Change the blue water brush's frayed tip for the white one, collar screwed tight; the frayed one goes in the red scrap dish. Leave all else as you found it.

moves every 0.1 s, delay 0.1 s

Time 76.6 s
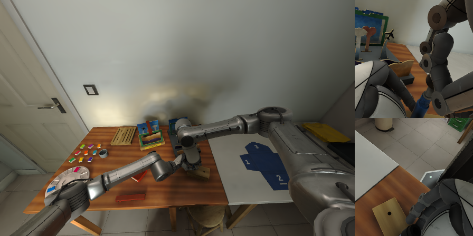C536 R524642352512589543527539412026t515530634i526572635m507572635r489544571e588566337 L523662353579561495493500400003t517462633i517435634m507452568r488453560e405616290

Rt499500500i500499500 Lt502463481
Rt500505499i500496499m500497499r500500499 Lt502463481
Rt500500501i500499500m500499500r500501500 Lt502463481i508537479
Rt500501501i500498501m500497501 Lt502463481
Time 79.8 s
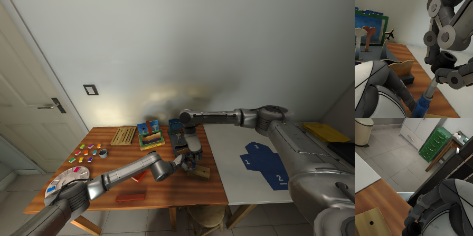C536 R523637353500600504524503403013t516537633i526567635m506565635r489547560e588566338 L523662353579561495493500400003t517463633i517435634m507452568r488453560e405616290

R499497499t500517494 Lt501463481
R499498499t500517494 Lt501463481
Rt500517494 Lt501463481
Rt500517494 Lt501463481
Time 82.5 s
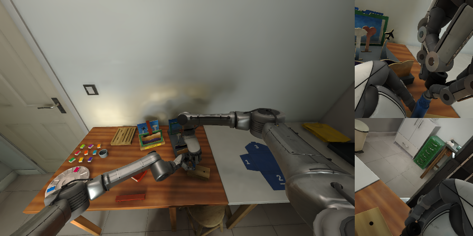C536 R523644353502600498524497403014t516537633i525568635m507566634r489547560e584569338 L523662353579561495493500400003t517463633i517435634m507452568r488453560e405616290

R500506499t498517494i498488496m499494498 Lt500463481
R500509499t498517494 Lt500463481
R500509499t498517494 Lt500463481
R499506499t498517494 Lt500463481
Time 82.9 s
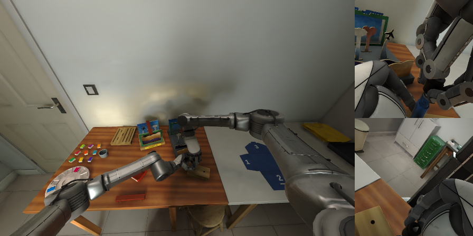C536 R524646353503600498524497403013t516537633i526568635m506566635r489547560e584571338 L523662353579561495493500400003t517463633i517435634m507452568r488453560e405616290

R499503499t498517494 Lt500463481
R499501499t498517494 Lt500463481
R499500500t498516494 Lt500463481
Rt498516494 Lt500463481
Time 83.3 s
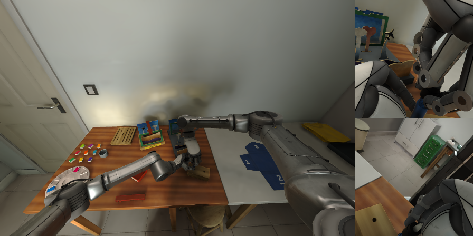C536 R524648353503600498524497403013t516537633i526568635m506566635r489547560e583572338 L523662353579561495493500400003t517463633i517435634m507452568r488453560e405616290

R498499498t498516494 Lt500463481
R498500497t497517494 Lt500463481
R499500496t497517494 Lt500463481
R501500496t497517494 Lt500463481
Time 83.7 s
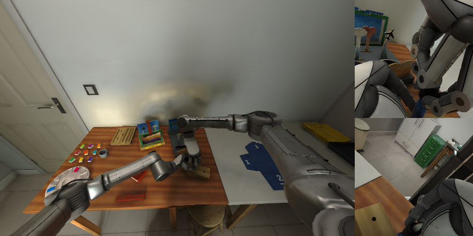C536 R523648353503600498524497403013t516537633i526568635m506566635r489547560e583572338 L523662353579561495493500400003t517463633i517435634m507452568r488453560e405616290

R503499498t497517494 Lt499463481
Rt497517494 Lt499463481i507537479
R501500501t497517494 Lt499463481
Rt497517494 Lt499463481
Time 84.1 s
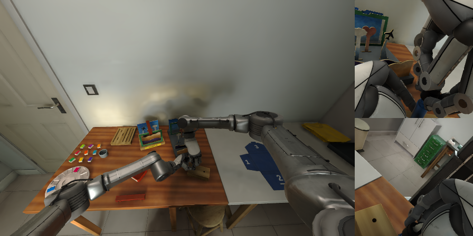C536 R524649353502600498524497403013t516537633i526568635m506566635r489547560e584572338 L523662353579561495493500400003t517463633i517435634m507452568r488453560e405616290

R498501500t497516494 Lt499463481
R498501499t497516494 Lt499463481
R499502498t497516494 Lt499463481
R500502498t497516494 Lt499463481
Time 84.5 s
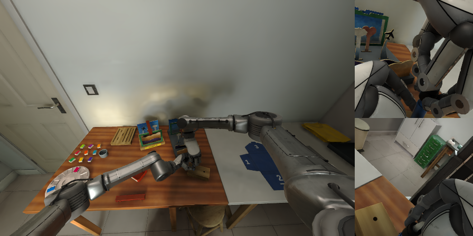C536 R524649353503600498524497403013t516537633i526568635m506566635r489547560e583573338 L523662353579561495493500400003t517462633i518435634m507452568r488453560e405616290

R500502498t497516494 Lt499463481
Rt496516495 Lt499463481
Rt496516495 Lt499463481
R499499499t496516495 Lt499463481
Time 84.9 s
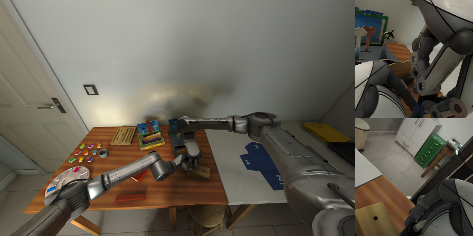C536 R524650353502600498524497403014t516537633i526567635m506566635r489547560e583573338 L523662353579562495493500400003t517462633i518435634m507452568r488453560e405616290

Rt496517494 Lt499463481
Rt496516494 Lt500463481
R500499499501506501500t496515495i498489496m501495498 Lt500463481
R501500499502514502500t496514495i498490496m501496498 Lt500463481
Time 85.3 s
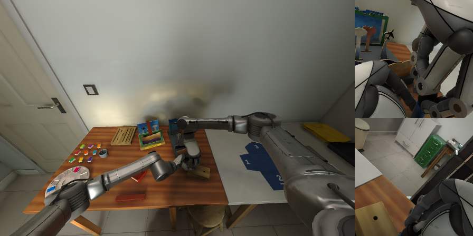C536 R523650353503600498524497403014t516537633i526567635m506565635r489547560e583573338 L523662353579561495493500400003t517462633i518435634m507452568r488453560e405616290

R502500498502526502500t495514495 Lt500464481
R502499499502539501500t495514496m500496499e528499489 Lt500463481
R502499499501549501500t495514495i499491497 Lt500463481
R501499500500555501500t495514495m500497499 Lt500464481
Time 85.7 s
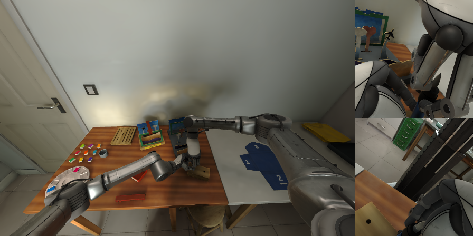C536 R524650353501600500481500402014t516536634i525567635m507566635r489547560e595573333 L523662353579561495493500400003t517462633i518435634m507452568r488453560e406616290

R502500499500558501500t495514495e545497475 Lt500464481
R502500499500559501500t495513495 Lt500464481
R502500498500557501500t495513496 Lt500464482
R502500498500555500500t495513496 Lt500464482
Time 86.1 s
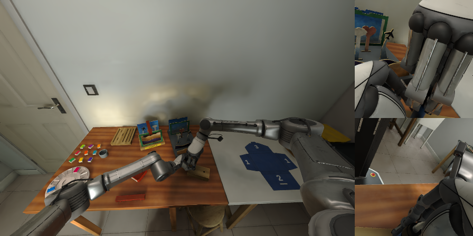C536 R524651353501600500421501439014t516536633i526567635m507566635r489547560e609572325 L523662353579561495493500400003t517462633i518435634m507452568r488453560e405616290

R501500498501553500500t495513496 Lt500464482
R499500496501550501500t495513496e527526466 Lt500464482
R499500495501549502500t495513496e521552459 Lt500464482
R500500496501553501500t495513496e511565458 Lt500464481
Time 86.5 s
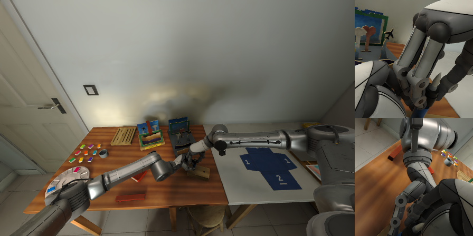C536 R525651353501600499402501517014t516536634i526567635m507566634r489547560e624579309 L523662353579561494493500400003t517462633i518435634m507452568r488453560e405616290

R500500497502556500500t495513496 Lt500463481
R499500498502555500500t495513496 Lt500463481
R498500498502550500500t497509497i499494498m500498499 Lt500463481
R498500498501538500500t499503499i500498500m500499500 Lt500464482
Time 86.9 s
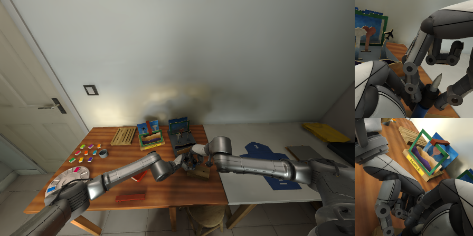C536 R525651353500600499434501575014t516536634i526567635m507566634r489547560e623599299 L523662353579562495493500400003t517462633i518435634m507452568r488453560e405616291

R499500498501523499500t500499500i500501500m500501500 Lt500464481
R499500499501504499500 Lt500464481
R499500499500486499500t500499500i499501500m500501500 Lt500464481
R499499499500469499500t500499500i500501500m500501500 Lt500463481
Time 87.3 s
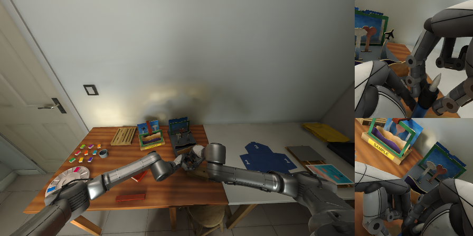C536 R525651352500600500463500593017t516535634i527569635m507567635r489547560e617610296 L523662353579561495493500400003t517462633i518435634m507452568r488453560e406616291

R500499499500456500500t500497500i500503500m500503500e524451515 Lt500463481
R500499499500447500500m500503500 Lt500463481
R500499500500444501500i500501500m500503500 Lt500463481
R500498501499447501500i500499500 Lt500463481
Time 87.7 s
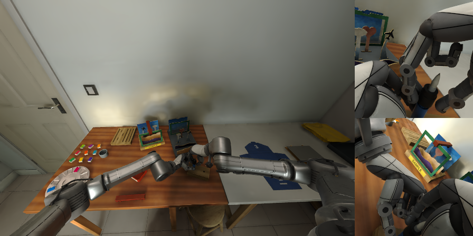C536 R524651352501600500419501559022t516532634i526571635m507570635r489547560e624592302 L523662353579562495493500400003t517462633i518435634m507452568r488453560e405616291

R500497502499450501500i500498500 Lt500464482
R500496502499450501500 Lt500464482
R499496500499448501500t500499500i499500500r500499503 Lt500464482
R497496499499446501500t500498500r500498504 Lt500464482
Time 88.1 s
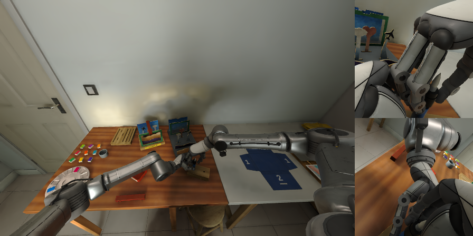C536 R525652353501600501401501489023t516532634i526570635m507572635r489547560e620572316 L523662353579561495493500400003t517462633i518435634m507452568r488453560e405616290

R497497499499443500500 Lt500464482
R497498499499442499500r500499502 Lt500464482
R497498499499441499500i500501500r500499504 Lt500464482
R497498499500443499500r500499505e450503526 Lt500464482
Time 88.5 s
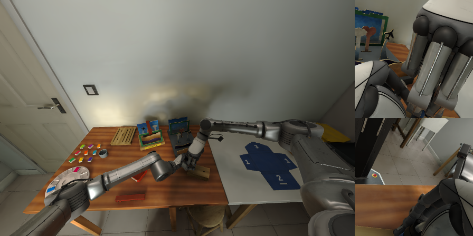C536 R525651353500600501438500422025t515530634i525570635m507572635r489545564e605574327 L523662353579562495493500400003t517462633i518435634m507452568r488453560e405616290

R498498499500447499500m500500501r500499505 Lt501464482
R498498499500455499500t500502501i500498501m500498501r500500504 Lt501464482
R498499498500467499500t501503501i500497501m500496501r500500502 Lt501464482
R499498499500480499500t501504500i500496500m500495500 Lt501464482
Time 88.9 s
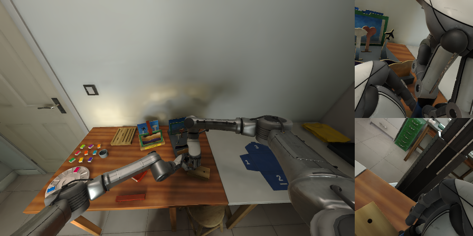C536 R524651353499600500507500400025t515530634i525571635m507571635r489543570e589575335 L523662353579561495493500400003t517462633i518435634m507452568r488453560e406616290

Rt500501500i500498500m500499500 Lt501464482
R500499499500502499500t501506499i500496499m499497499r500500499 Lt501464482
R499499499500512499500t501511497i499494498m499495497r500500497 Lt501464482
R500499499500524500500t501508498i499496499m500496498e512499496 Lt501464482
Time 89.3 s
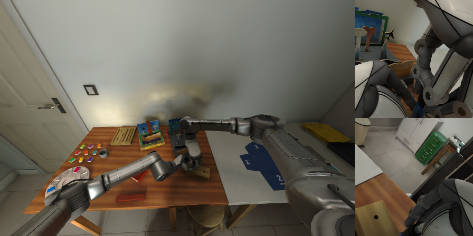C536 R524651353500600500523500403018t516534634i526567636m507568636r489544571e586575336 L523662353579561495493500400003t517462633i518435634m507452568r488453560e406616290

R501499499500537500500t500508498i499496499m500496499r500500497 Lt501464482
R501499498500547500500t500509497i499495498m500495498r500500497 Lt501464482
R501499498500554500500t500511497i499494498m500494498r500500497e540500480 Lt501464482
R501499498501558501500t501513496i499494498r500500497 Lt501464482
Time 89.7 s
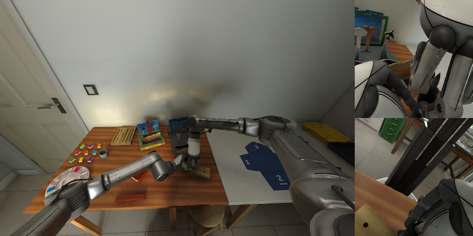C536 R524651353501600500466500406015t516535634i525566635m507567635r489544566e599575330 L523662353579561495493500400003t517462633i518435634m507452568r488453560e405616290

R501498499501559501500t501514495i499493498m500493497r500501497 Lt501464482
R501499498500557501500t501515495r500501497e543493471 Lt501464482
R501499498500555501500t500514495i499492498r500501497 Lt501464482
R500499498501553501500t500514495r500501498 Lt501464482
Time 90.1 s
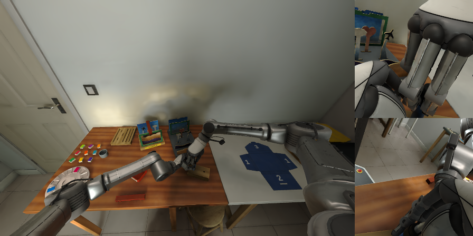C536 R524651353501600499408501461014t516536634i525566635m507567635r489545563e616572319 L523662353579561495493500400003t517462633i518435634m507452568r488453560e405616290

R499499497501552501500t500514495e528524465 Lt501464482
R499499496501551501500t500514495r500502499e521553457 Lt501464482
R499499497501554501500t500514495e510566456 Lt501464482
R499499498502557500500t500514495 Lt501464482
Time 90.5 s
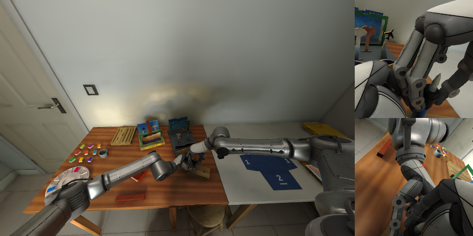C536 R524651352501600498406501533014t516536633i526566635m507567635r489546561e625588304 L523662353579561495493500400003t517462633i518435634m507452568r488453560e405616290

R498499498502555500500t500514495 Lt501464482
R498499498502550500500t500511497i499494498m499495498 Lt501464482
R499499499502539500500t500504499i500498499m500498499 Lt501464482
R499499499501527499500t500499500i500501500m500501500 Lt501464482
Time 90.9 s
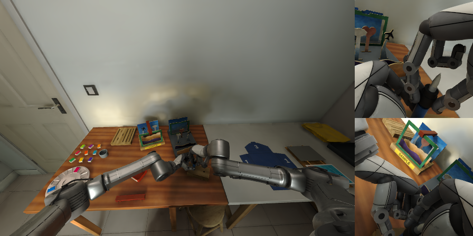C536 R524651352499600499452500588015t516536634i526566635m507567635r489547560e617610295 L523662353579561495493500400003t517462633i518435634m507452568r488453560e405616291

R500498499501514499500 Lt501464482
Ri500501500m500501500 Lt501464482
Rt500499500i500501500m500501500 Lt501464482
Rt500497500i500503500m500503500 Lt501464482
